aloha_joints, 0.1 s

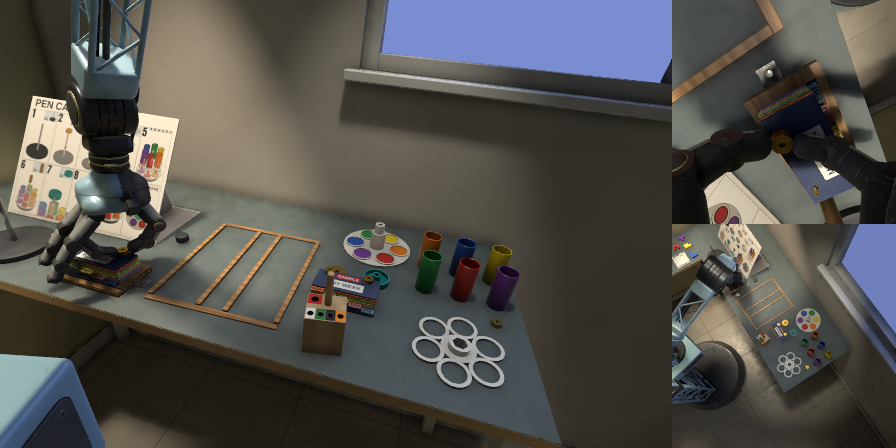R joints 12 51 31 113 -42 30 -85, 624 156 851, -5 7 -100, -69 72 8, 17, tips 0 -23 157, 30 110 168, 0 18 160, -30 113 166. Torso joints 580. Camera 55 -239 1268, 88 -4 -48, 1 -100 9
[0.204, 0.885, 0.548, 1.975, -0.737, 0.522, -1.484, 0.11, 0.000, -0.023, 0.157, 0.030, 0.110, 0.168, 0.000, 0.018, 0.160, -0.030, 0.113, 0.166, 0.580]

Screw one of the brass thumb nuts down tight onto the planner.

[0.133, 0.841, 0.443, 2.001, -0.602, 0.420, -1.143, 0.09, 0.000, -0.022, 0.157, 0.030, 0.110, 0.168, 0.000, 0.016, 0.159, -0.030, 0.110, 0.168, 0.580]
